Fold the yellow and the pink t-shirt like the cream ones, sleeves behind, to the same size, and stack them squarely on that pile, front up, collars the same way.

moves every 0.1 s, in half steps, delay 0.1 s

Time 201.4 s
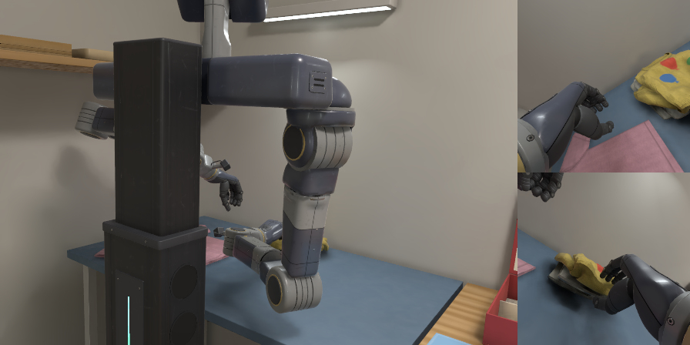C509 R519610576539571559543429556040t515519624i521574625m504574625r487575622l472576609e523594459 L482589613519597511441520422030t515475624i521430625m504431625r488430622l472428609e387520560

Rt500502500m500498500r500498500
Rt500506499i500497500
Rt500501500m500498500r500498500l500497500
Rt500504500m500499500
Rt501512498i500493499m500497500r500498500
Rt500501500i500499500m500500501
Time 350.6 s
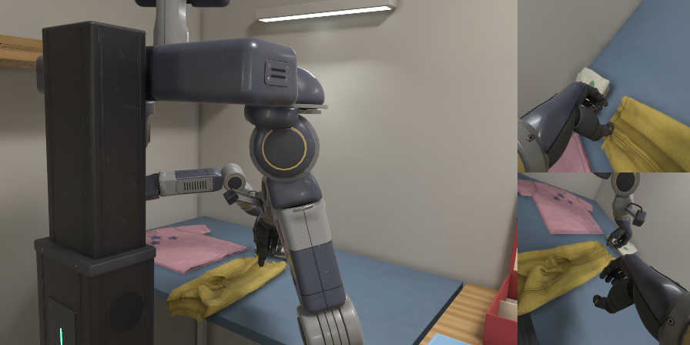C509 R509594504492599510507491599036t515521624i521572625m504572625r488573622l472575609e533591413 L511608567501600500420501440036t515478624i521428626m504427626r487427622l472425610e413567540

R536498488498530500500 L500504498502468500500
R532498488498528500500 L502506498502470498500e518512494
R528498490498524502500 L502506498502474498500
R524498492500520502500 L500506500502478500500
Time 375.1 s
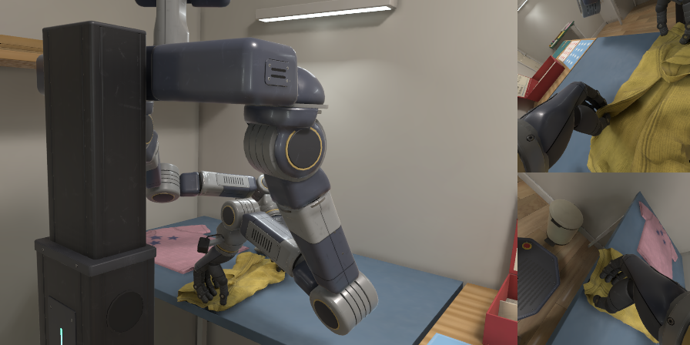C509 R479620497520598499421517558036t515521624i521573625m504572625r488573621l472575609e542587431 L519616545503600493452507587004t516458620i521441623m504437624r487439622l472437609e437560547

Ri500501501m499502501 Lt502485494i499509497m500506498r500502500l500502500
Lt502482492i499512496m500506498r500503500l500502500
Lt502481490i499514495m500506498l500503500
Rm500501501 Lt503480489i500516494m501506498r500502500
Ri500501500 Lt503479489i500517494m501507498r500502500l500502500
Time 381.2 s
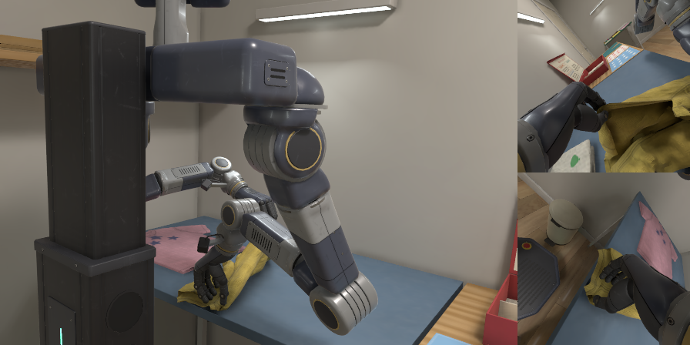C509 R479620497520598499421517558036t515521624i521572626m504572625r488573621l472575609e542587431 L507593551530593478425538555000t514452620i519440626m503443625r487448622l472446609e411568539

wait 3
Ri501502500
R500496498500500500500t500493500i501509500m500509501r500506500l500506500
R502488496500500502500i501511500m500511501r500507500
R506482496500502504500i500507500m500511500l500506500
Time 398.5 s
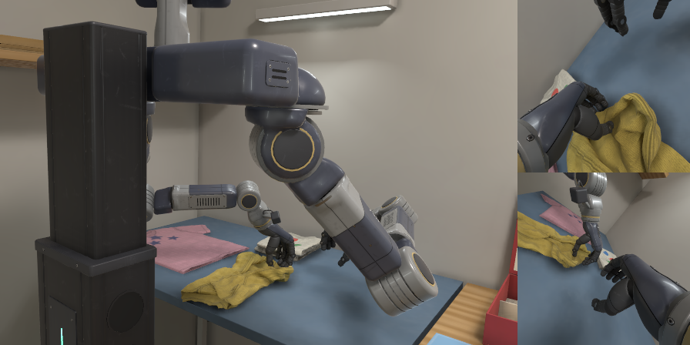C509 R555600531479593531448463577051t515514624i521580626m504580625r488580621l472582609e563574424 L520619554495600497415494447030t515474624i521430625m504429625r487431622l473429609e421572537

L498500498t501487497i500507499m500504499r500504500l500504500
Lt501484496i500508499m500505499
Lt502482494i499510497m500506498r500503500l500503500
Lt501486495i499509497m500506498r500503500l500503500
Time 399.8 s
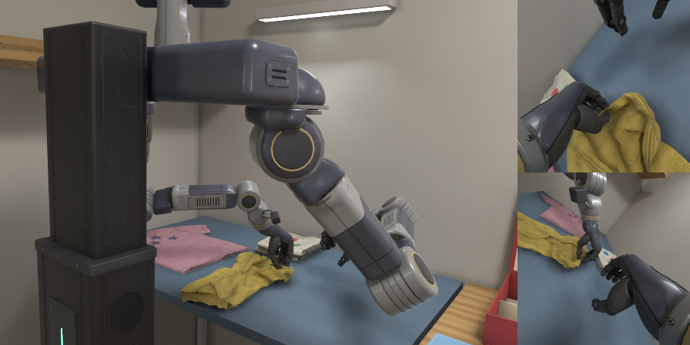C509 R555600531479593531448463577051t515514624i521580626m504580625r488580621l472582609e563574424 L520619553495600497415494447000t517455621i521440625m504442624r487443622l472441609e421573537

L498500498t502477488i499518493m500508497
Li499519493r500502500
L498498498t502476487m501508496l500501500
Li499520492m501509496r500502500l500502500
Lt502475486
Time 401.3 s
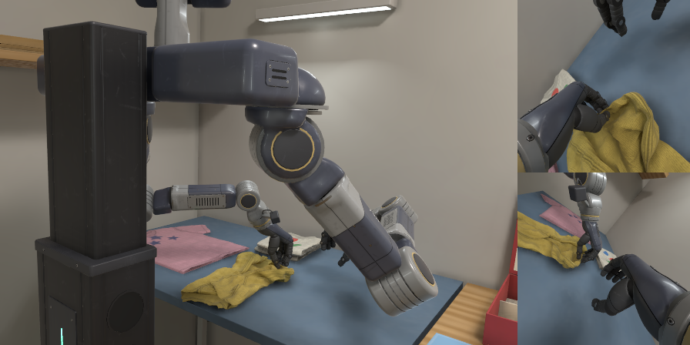C509 R555600531479593531448463577051t515514624i521580626m504580625r488580621l472582609e563574424 L520618553496600498415496447000t518454621i523440626m505443625r487448622l472446609e421573537

L502478500504500496500
L504478502502500494500
L506478504502502494500e500490508
L508480506504504494500
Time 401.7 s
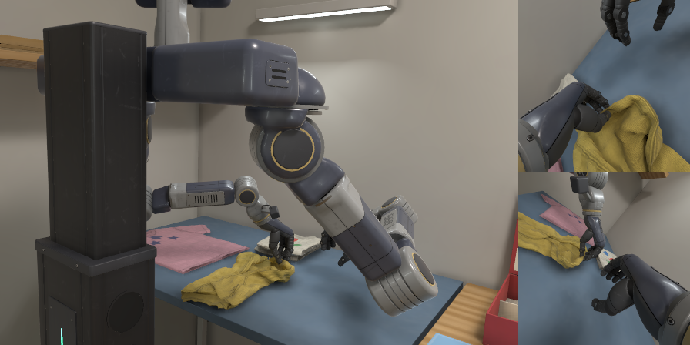C509 R555600531479593531448463577051t515514624i521580626m504580625r488580621l472582609e563574424 L521613554500600499415500447000t518455621i523440626m504444625r487448622l472446609e420572538

L508482504504504494500
L510482506504506494500
L512484508504506494500
L512486510504506494500
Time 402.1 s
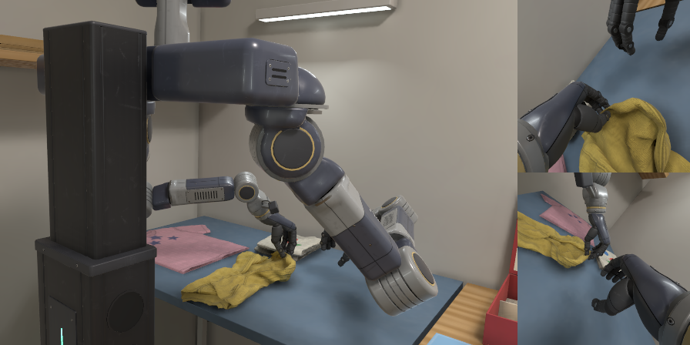C509 R555600531479593531448463577051t515514624i521580626m504580625r488580621l472582609e563574424 L523610556504600502413505451000t518455621i523440626m504444625r487448622l472446609e420570539

L514488512502506494500
L512490510502506496500
L508494506502504496500
L504496502
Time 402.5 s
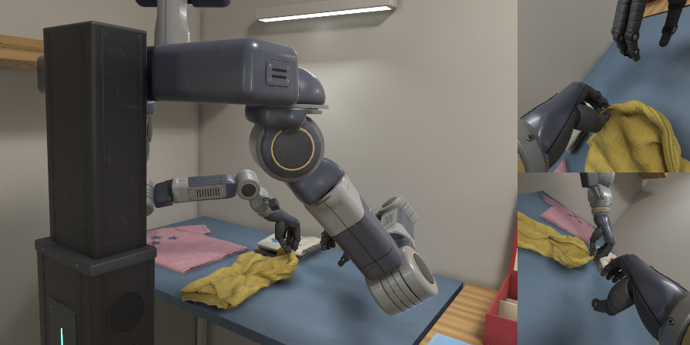C509 R555600531479593531448463577051t515514624i521580626m504580625r488580621l472582609e563574424 L526608558508600504411509455000t518454621i523440626m504444625r487448622l472446609e421569540

L500498500
hold
hold
hold
R498500502502498502500 L498496498502502500500
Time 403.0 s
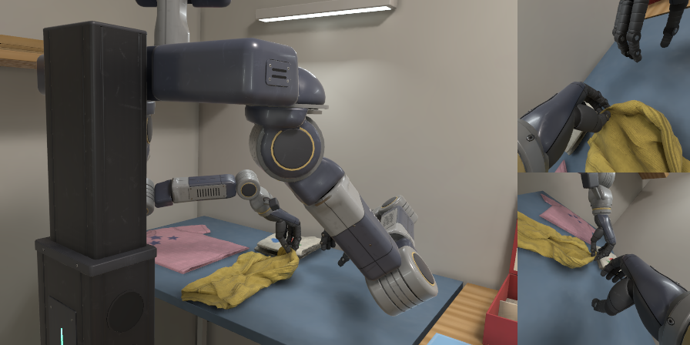C509 R555600531479593531448463577051t515514624i521580626m504580625r488580621l472582609e563574424 L527608558508600504411509455000t518454621i523440626m504444625r487448622l472446609e421569540

R498504506504496504500 L496494500502504498500
R496508510506492504500 L494492502500506496500
R494510514508488506500 L492492504500508496500
R496510516508488508500 L492490506502510496500
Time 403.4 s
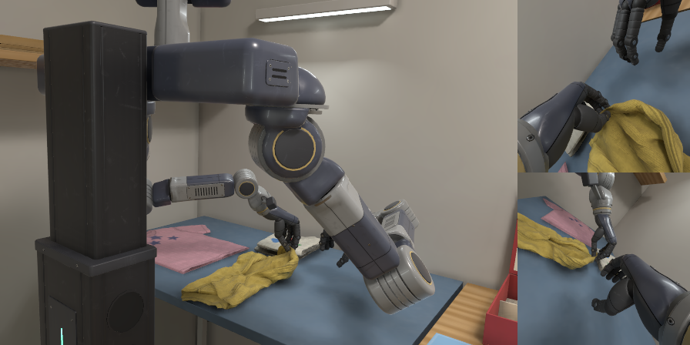C509 R554602534473590533445457572051t515514624i521580626m504580625r488580621l472582609e563574427 L526606559510599504409511459000t518454621i523440626m504444625r487448622l472446609e419569540

R496510516508488508500 L494488506502510496500
R498512516510486508500 L492488506502510496500
R496512516510486508500 L492490504502510496500
R496512516508488508500 L492490504502510496500
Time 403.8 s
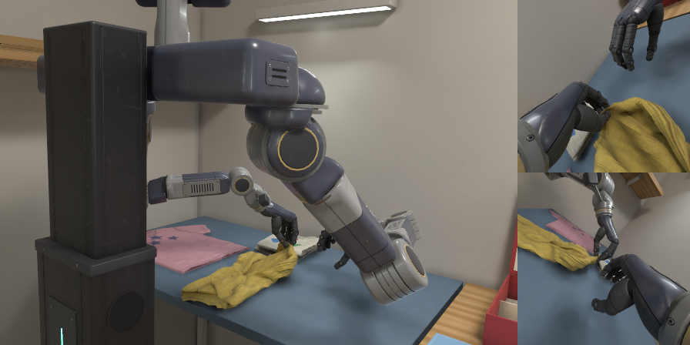C509 R553605538464586536441449562051t515514624i521580626m504580625r488580621l472582609e562573434 L524604561514599505407515467000t518454621i523440626m504444625r487448622l472446609e415567541

R496510516508488508500 L494488504502510496500e488486508
R496510516508488508500 L492488504502510496500e488486510
R496512516508488508500 L492490506502510494500e488490506
R498512514508486508500 L494490504500510494500
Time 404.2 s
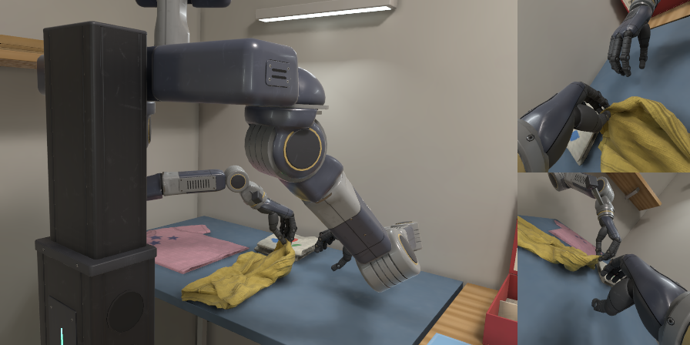C509 R552607542455581537439441553051t515514624i521580626m504580625r488580621l472582609e562571443 L523602562518598505405518474000t518454621i523440626m504444625r487448622l472446609e412565542

R496510514508488506500 L494490504500508496500
R496506512508492506500 L494492502502506498500
R498504506506494504500 L496494502502504498500
R498502502 L498496500
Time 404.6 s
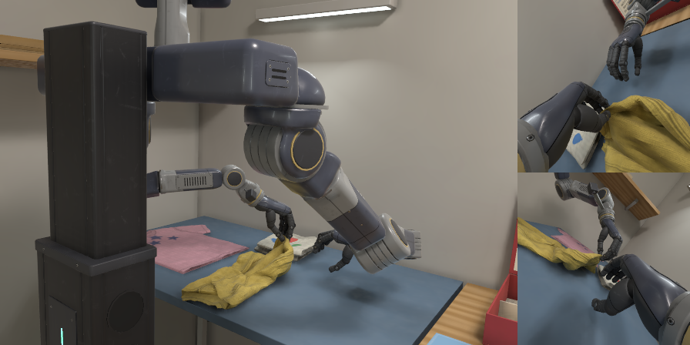C509 R552609545448576538438435545051t515514624i521580626m504580625r488580621l472582609e561566453 L522600563520598505404521479000t518454621i523440626m504444625r487448622l472446609e410563542

hold
hold
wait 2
R500498496
hold
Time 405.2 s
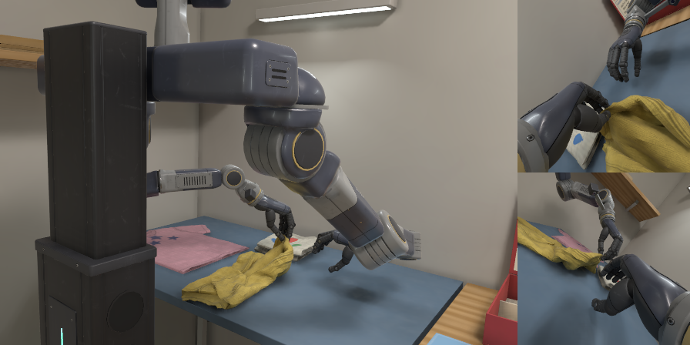C509 R552609545448577538438436545051t515514624i521580626m504580625r488580621l472582609e561566453 L522600563520598505404521479000t518454621i523440626m504444625r487448622l472446609e410563542

R498498496
hold
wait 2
R496496490498500498500t500505500i500495500m500495500r500495500l500495500 L498498498500502500500
R492492482496500496500 L498500498500504500500
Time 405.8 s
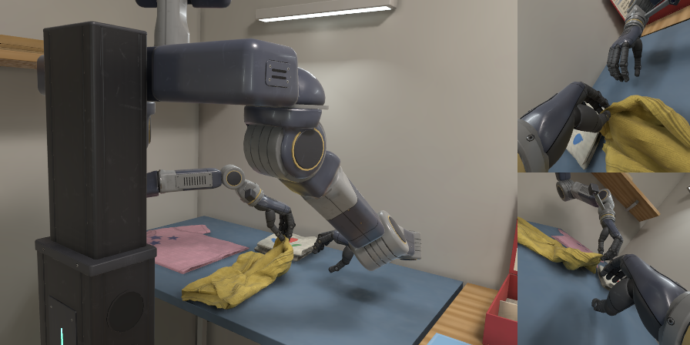C509 R552609545448577538438436545050t515514624i521580626m504580625r488580621l472582609e561567452 L522600563520598505404521479000t518454621i523440626m504444625r487448622l472446609e410563543

R486488476494500494500t500505500i500495500m500495500r500495500l500495500 L500500498500504500500
R480486470494502492500t500501500i500499500m500499500r500497500l500497500e508518448 L500500498500506500500
R476484462492502488500t500508499i500495500m500498500r500498500 L500498500500508498500
R472482458490502486500t500502500i500498500m500498500 L498500500500510498500
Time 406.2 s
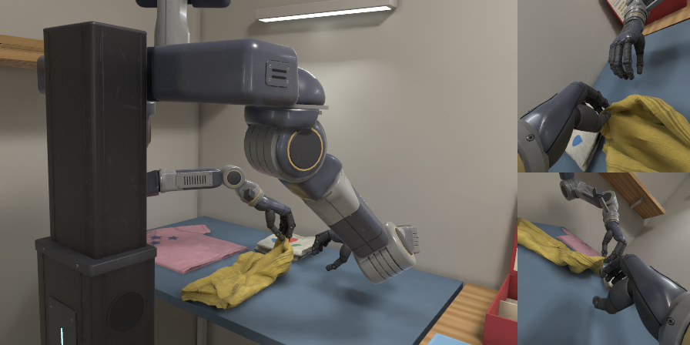C509 R548607539453581535435442549040t515519624i521575626m504575625r488574621l472576609e562571440 L522601563521598504404521484000t518454621i523440626m504444625r487448622l472446609e410562543

R468480456488502486500t500506499i500495499 L498500500500510500500
R466480454488502486500t500498500i500501500 L498500500500510500500
R464484454488504484500i500501500 L500502500500510498500
R464486456486504484500e502504460 L500502500500510498500
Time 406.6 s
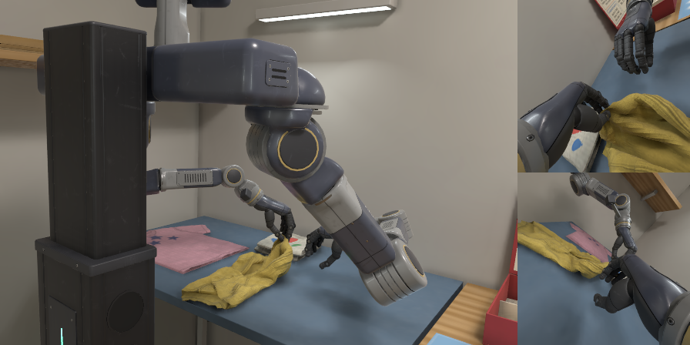C509 R542604529464589528430455555034t515523624i521571625m504573625r488573621l472575609e562575428 L522601563521598502403521491000t518454621i523440626m504444625r487448622l472446609e410562544

R464486458488502484500e506498466 L500500500500510498500
R464490458488502484500 L500500502500510498500
R462494458488502486500 L498500500500512500500
R462496460488502486500 L498500500500512500500
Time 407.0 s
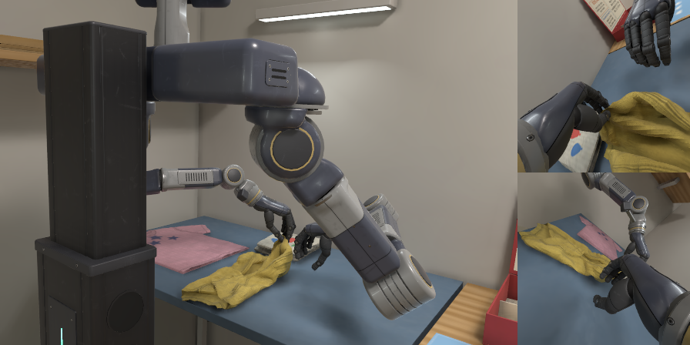C509 R535602520477595520427469561036t515521624i521572625m504573625r488573621l472575609e562576420 L522602564523597500403523499000t518454621i523440626m504444625r487448622l472446609e411561544

R458498464488500486500 L500500500500510498500e506494506
R450500466490500486500 L500502500500510498500
R442502470490500486500e502498498 L498502500500510500500
R438502474490500486500 L498500500500510500500
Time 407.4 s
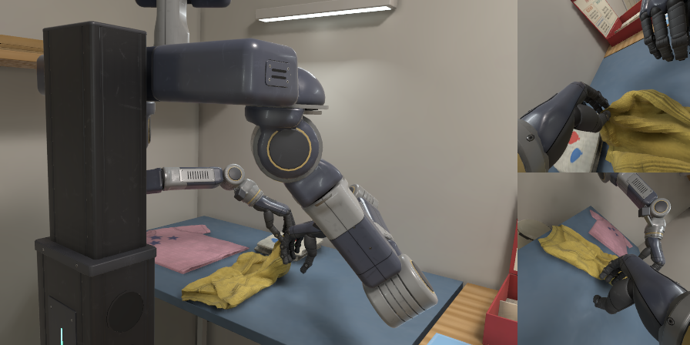C509 R525602511488599512425483564036t515521624i521572625m504573625r488573621l472575609e561576418 L522602564523597498403523507000t518454621i523441626m504444625r487448622l472446609e412561545

R434502478492498486500 L500500502500510498500
R430504480492498486500 L500500500500512498500
R430506484490500486500 L500502498500512500500
R434508486490500486500 L500500500500510500500
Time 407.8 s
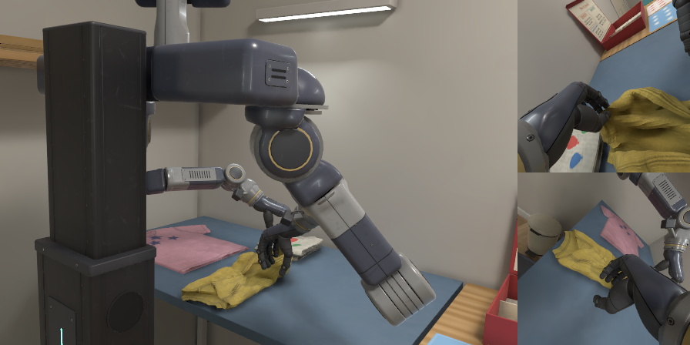C509 R511603507499600505423496564036t515521624i521572625m504573625r488573621l472575609e561576423 L522602564524597496404524516000t518454621i523441626m504444625r487448622l472446609e414561545

R440510488492500486500 L498500502500510498500
R444510490492500488500 L498502500500510498500
R452510490492500488500 L500500498500510498500
R464514492492500488500 L500500500500510500500
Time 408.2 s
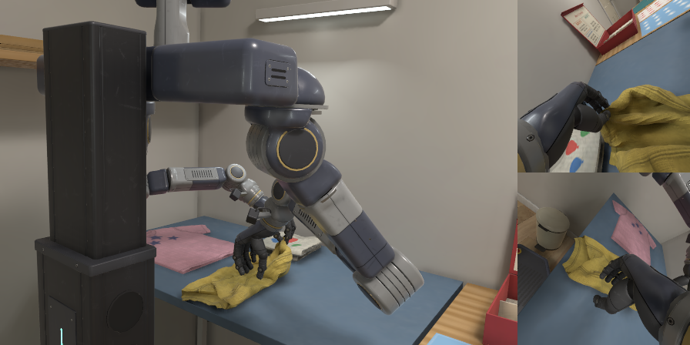C509 R498605504509600498423509564036t515521624i521572625m504573625r488573621l472575609e559576434 L522603565524597494406525523000t519454621i523441626m504444625r487448622l472446609e416561545

R474524494 L500500500500510500500
R482532494 L500500500500510500500
R486536492500500500500 L500500498500508500500
R490538494e494508490 L500500498500506500500
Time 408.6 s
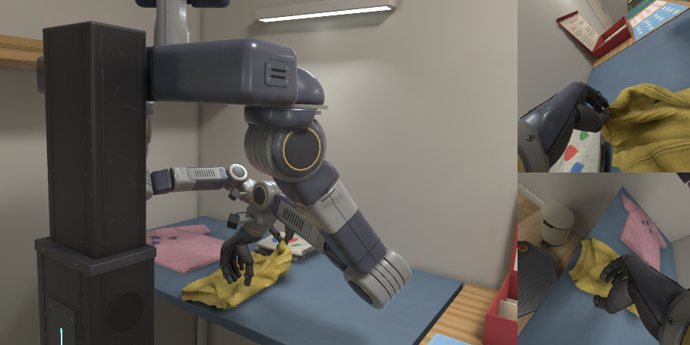C509 R492612503514599495424514563036t515521624i521572625m504573625r488573621l472575609e556578435 L522603565524597492408525531000t519454621i523441626m504444625r487448622l472446609e418561546

R494530496 L500500500500506498500
R496520498
R498510498
hold
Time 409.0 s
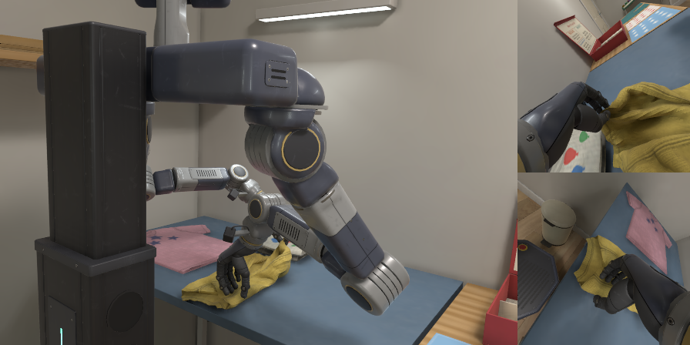C509 R491617503514599495424514563036t515521624i521572625m504573625r488573621l472575609e555579434 L522604565525597491409526533000t519454621i523441626m504444625r487448622l472446609e419561546

hold
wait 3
R502498500
hold
R500500498
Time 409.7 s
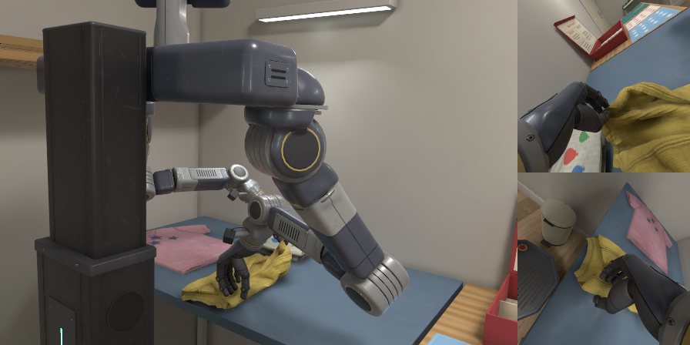C509 R492617503514599495424514564036t515521624i521572625m504573625r488573621l472575609e556579434 L522603565525596491409526533000t519454621i523441626m504444625r487448622l472446609e419561546

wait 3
R500500498
R500502498
R500504498
R500504498
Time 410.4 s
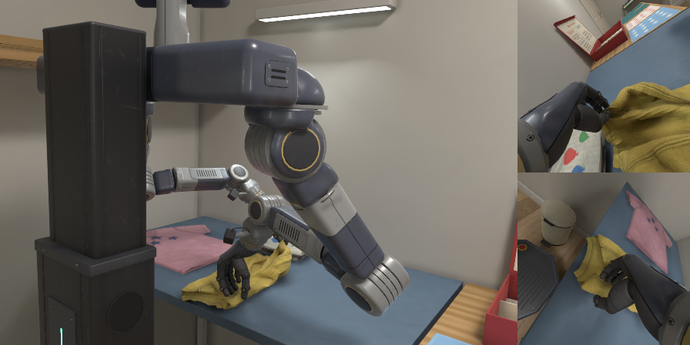C509 R492618503514599495424514563036t515521624i521572625m504573625r488573621l472575609e555579434 L522603565525596491409526533000t519454621i523441626m504444625r487448622l472446609e419561546

hold
R500502498
R500504498
hold
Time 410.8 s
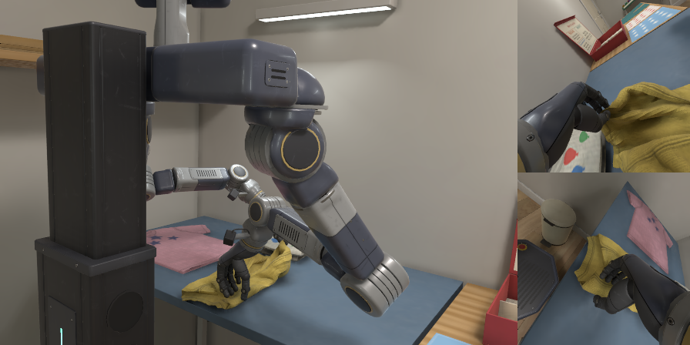C509 R492619503514599495424514563036t515521624i521572625m504573625r488573621l472575609e555580433 L522603565525596491409526533000t519454621i523441626m504444625r487448622l472446609e419561546

hold
hold
R500502496
R498502494
R494502492
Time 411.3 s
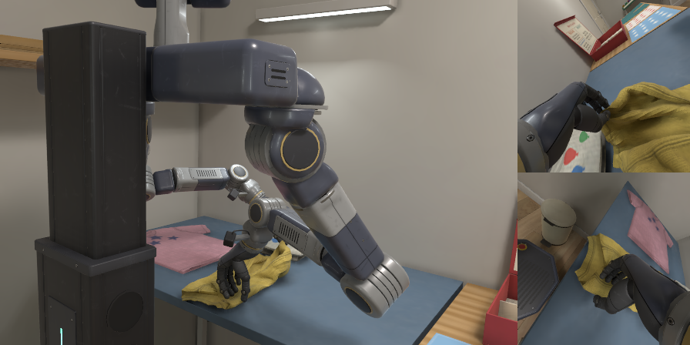C509 R492619502513599495424514564036t515521624i521572625m504572625r488573621l472575609e555580433 L522603565525596491409526533000t519454621i523441626m504444625r487448622l472446609e419561546

R492502488
R492502488
R490502488
R490502486
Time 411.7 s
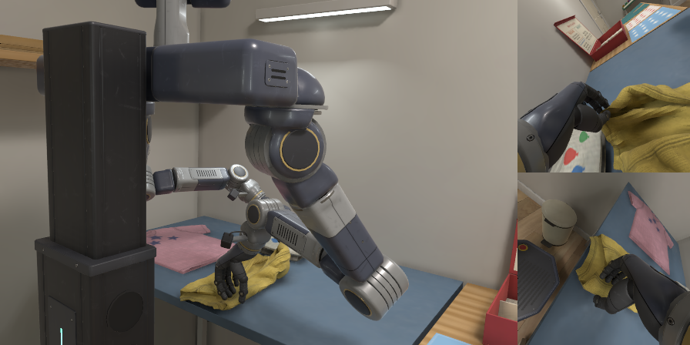C509 R490619500513599495424513564036t515521624i521572625m504572625r488573621l472575609e554580432 L522603565525596491409526533000t519454621i523441626m504444625r487448622l472446609e419561546

R490502486
R490502488m500501501
R490504486
R492504486
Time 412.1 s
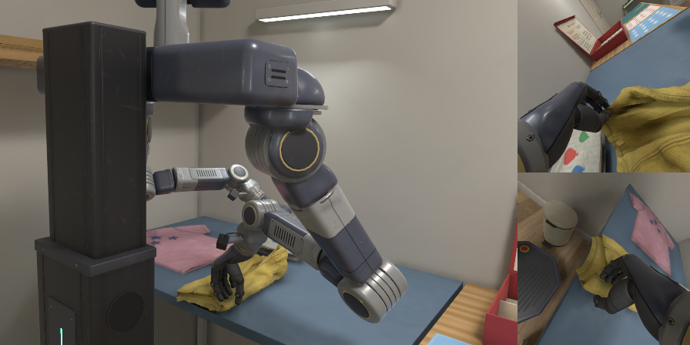C509 R488619498513599495424513564035t515521624i521572625m504571625r488573621l472575609e554581431 L522603565525596491409526533000t519454621i523441626m504444624r487448622l472446609e419561546

R494502490i501501500m500502501
R496502492
R496504494
Rm501503501
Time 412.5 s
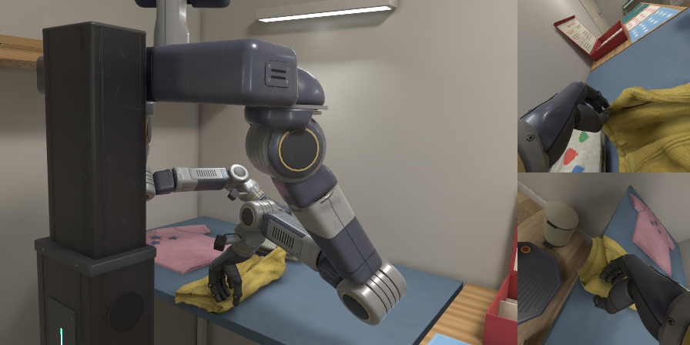C509 R487619497513599495424513564035t515521624i521572625m504571625r488573621l472575609e553581430 L522604565525597491409526533000t519454621i523441626m504444624r487448622l472446609e419561546

Ri500501501
hold
Rm500503501
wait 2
Rm500503501 L494500502500502498500
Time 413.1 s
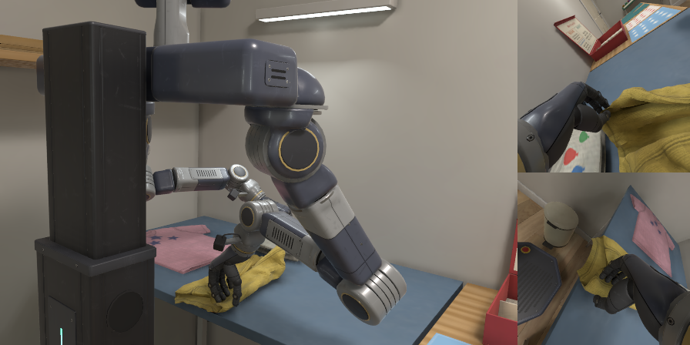C509 R487619497513599495424513564035t515521624i521572626m504572625r488573621l472575609e553582430 L522603565525597491409526533000t519454621i523441626m504444624r487448622l472446609e419561546

Ri500502500 L490502506498502496500
L486504510496502492500
L482506512496502490500
Ri501502500m500504501 L482508514496502488500e494510490
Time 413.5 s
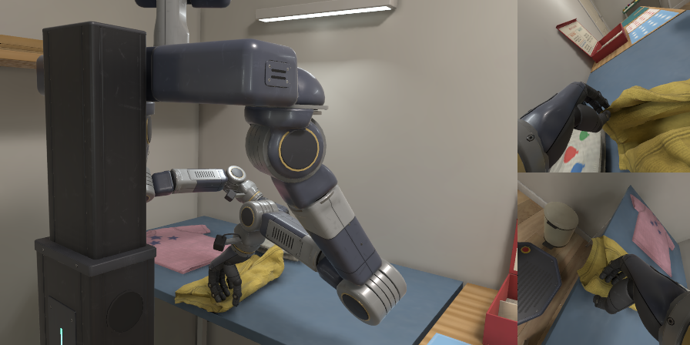C509 R487619497513599495424513564036t515521624i521572625m504572625r488573621l472575609e553582430 L520604567529595489411531534000t519454621i523441626m504444624r487448622l472446609e418564544

L482510514496502488500
L484510512496502488500
L484512510496502488500
L486514510496502488500
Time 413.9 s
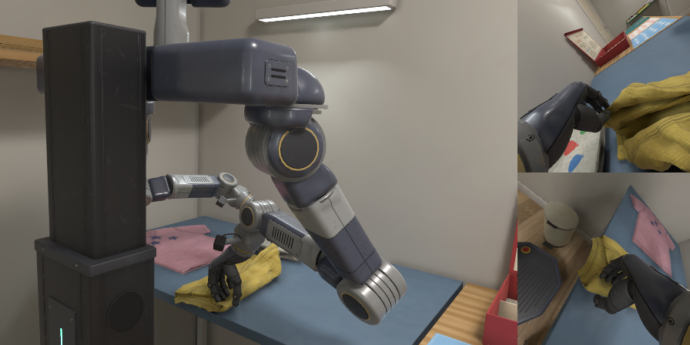C509 R487619497513599495424513564036t515521624i521572625m504573625r488573621l472575609e553581430 L517606570537591485415540534000t519454621i523441626m504445624r487448622l472446609e417567542

Rm499503501 L486516510496500488500t501475486
L488518510496500490500
L490518508494500490500
Rm500503501 L492516504496500492500
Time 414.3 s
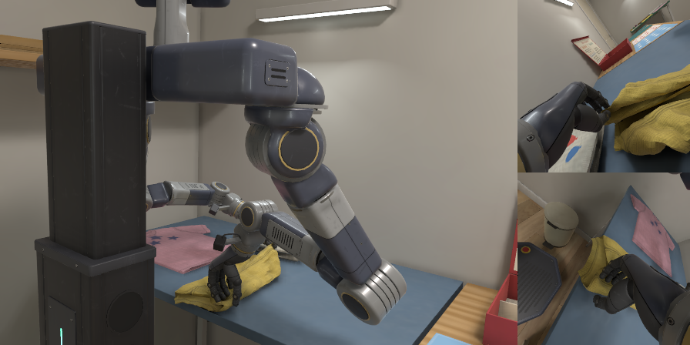C509 R487619497513599495424513564036t515521624i521572625m504573625r488573621l472575609e553581430 L514610573545587482419549533000t519454621i523440626m504445624r487448622l472446609e419569540

Ri500502501 L494512504498500494500
hold
L498500498
Ri500502500
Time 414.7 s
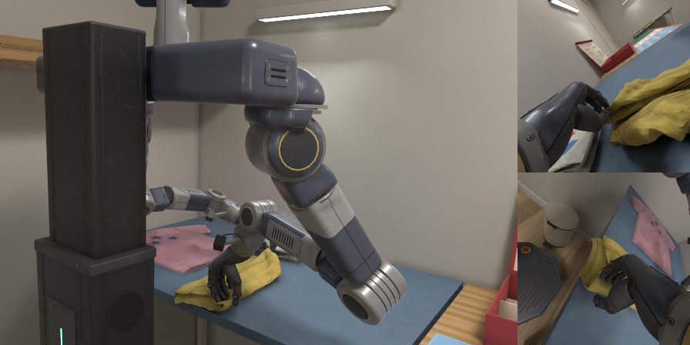C509 R487619497513599495424513564036t515521624i521572626m504573625r488573621l472575609e553581430 L513613574549585480421553532000t519454621i523440626m504445624r487448622l472446609e419570539

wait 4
Rm501502500
hold
R500498498m501502501 Lt500478488i496519492m500507497l500499500
R502486496500500500500 Lt498491496i497511496m500502499r500496500l500496500
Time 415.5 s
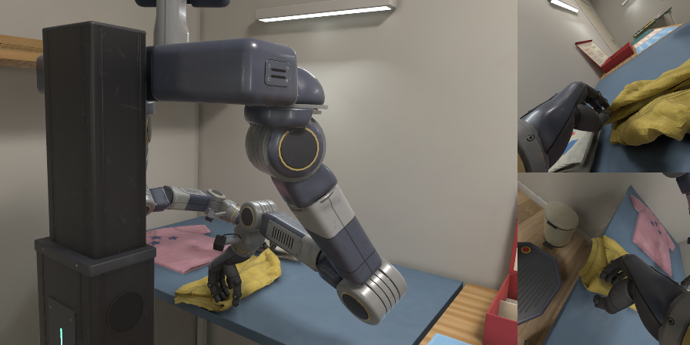C509 R487619497513599495424513564037t515521624i521573625m504573625r488573621l472575609e553581430 L513613574549585480421552532000t519454621i522440626m504446624r487448622l472446609e419570539

R504474496502500502500m500501501 Lt497509502i499500499m500493501r500490500l500493500
R506464496502500506500i500499500m499499500 Lt497516504i501496500m500490502r500489500l500490500
R508462496504500506500m499498499 Lt496519503i501494500m500489501r500492500
R510466494506502508500 Lt498515502i500493501r500493500l500492500
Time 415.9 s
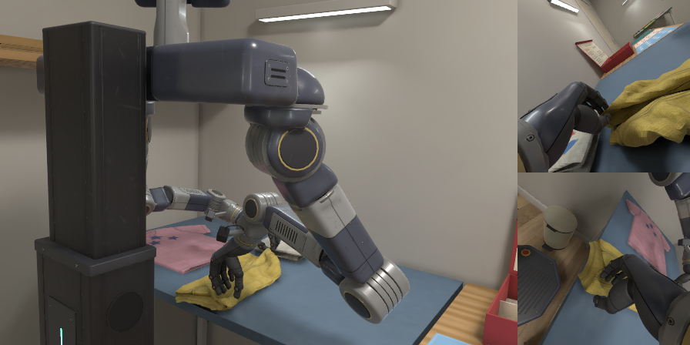C509 R488612497510599497424510564037t515521624i521573626m504574626r488573621l472575609e555580429 L513613574549585480421552532015t515467624i521437625m504437625r487437622l472436609e419570539

R520468496506502510500i500499500 Li500495500m500494500r500494500l500493500
R532470502506502510500 Lt500504500i500496500m500496500r500494500l500493500
R544474508506504510500 L500498498t501505500i500494500m500494500r500494500l500493500
R552478512506504510500 L498496500r500495500
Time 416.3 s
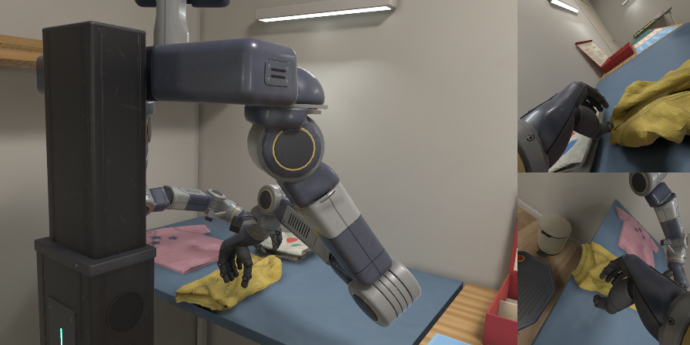C509 R495606498502600502425501566036t515521624i521572626m504573625r488573621l472575609e558579423 L513613574549585480421552532030t515476625i521431626m504431625r487430622l472428609e419570539

R558480518506504510500 L494494502
R562482524506504510500 L492490504502498500500t500501500
R560486528506504510500 L490488506502498502500
R552490530508504510500 L486488506500498502500
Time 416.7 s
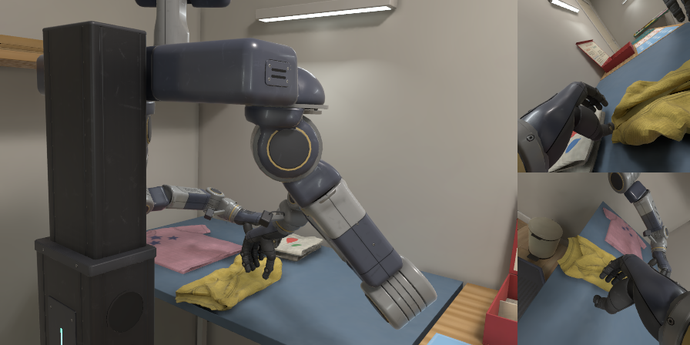C509 R508602503494600506427491568036t515521624i521572626m504573625r488573621l472575609e561576417 L512611575548586481420552532036t515479625i521428626m504428625r487427622l472425609e418570539

R544496534508504508500 L486488506500496502500
R536498536506504508500 L486488506
R532500538506506506500 L486488504502498502500e486492506
R530500538506506504500 L486488504502496502500
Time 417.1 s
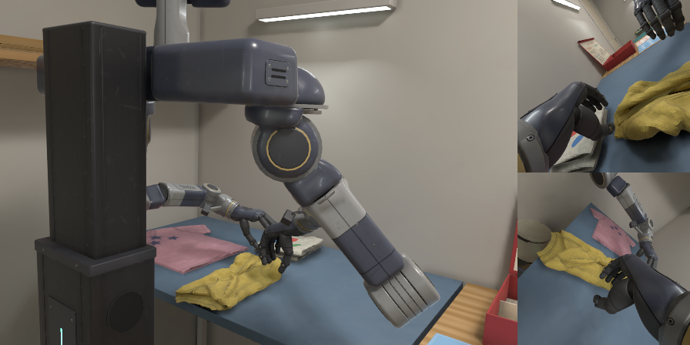C509 R516601512488599512430484570036t515521624i521572626m504573625r488573621l472575609e562576418 L509609577547586483419550530036t515479625i521428626m504428625r487427622l472425609e415569539

R528500540506504506500 L486488504500496504500
R528502540508504506500 L488490502500494504500
R528502542508506504500 L486490502502494504500
R524502544506506504500e508490526 L486490500502494506500
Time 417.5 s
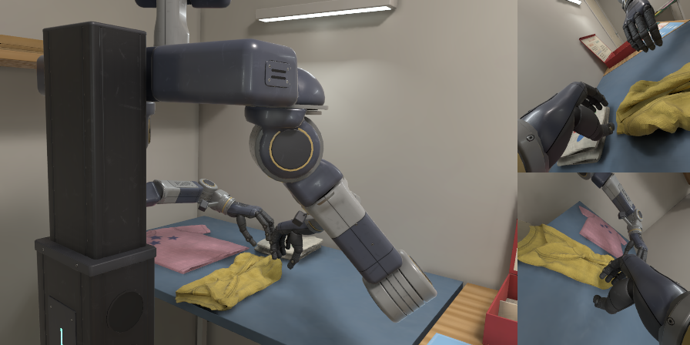C509 R522601522485597517434477571036t515521624i521572626m504573625r488573621l472575609e562576423 L506607578545588485416548527036t515479625i521428626m504428625r487427622l472425609e411569539

R522504548506504506500 L486490500502492506500
R522506548508504506500 L486490500502492506500
R520506550508506504500 L486492498502494506500
R518506552506506504500 L484490498502494504500
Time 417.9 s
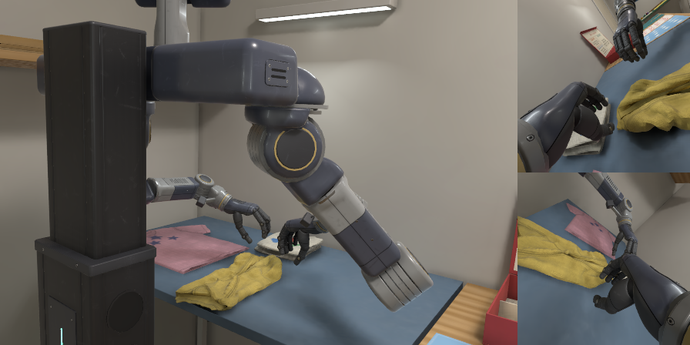C509 R527603534481596522437471572036t515521624i521572626m504573625r488573621l472575609e563574430 L502605578542590489413543523036t515479625i521428626m504428625r487427622l472425609e407568537

R514508552506504504500 L486490498502492504500
R510508550506504504500 L486492496500492506500
R508508546506504504500 L486494494500494506500
R506508542506504504500 L488494496502496504500
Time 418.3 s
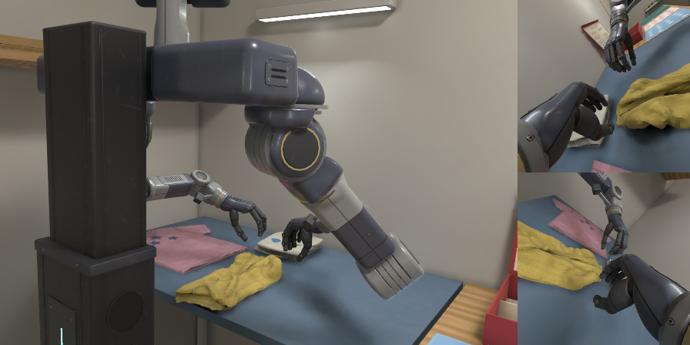C509 R530605546479594526441466573036t515521624i521572626m504573625r488573621l472575609e562573438 L499603578539592492410540518036t515479625i521428626m504428625r487427622l472425609e403568535

R504508534e498492528 L490494496502496504500
R502506522504502502500e500492520 L494496496
R500502512 L496498498500498502500
R500500504 L498498496
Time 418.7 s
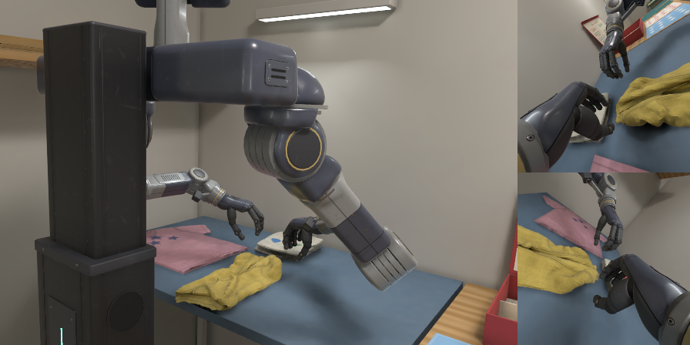C509 R530606552477593529442463573036t515521624i521572626m504573625r488573621l472575609e561571443 L497603578537593493409537516036t515479625i521428626m504428625r487427622l472425609e401568534

hold
hold
L500498498
L500498498500502500500
R496498502500496500500 L500500498502504500500
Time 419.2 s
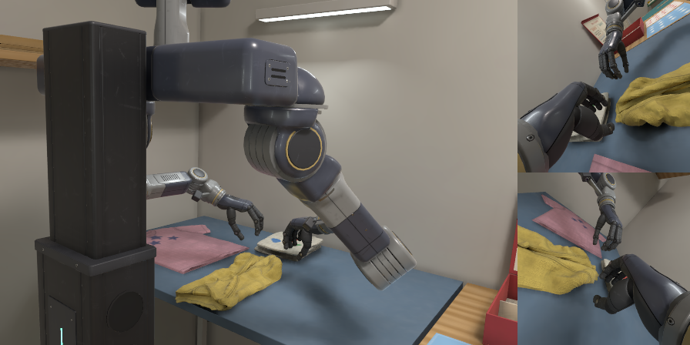C509 R530606552477593529442463573036t515521624i521572626m504573625r488573621l472575609e561571443 L497603578537593493409537517036t515479625i521428626m504428625r487427622l472425609e401568535

R490500506498492500500 L500502496502508500500
R488502508498488498500 L500502496500514502500
R486504508498486496500 L502502496500516502500
R484504510498486498500 L502502496502516502500
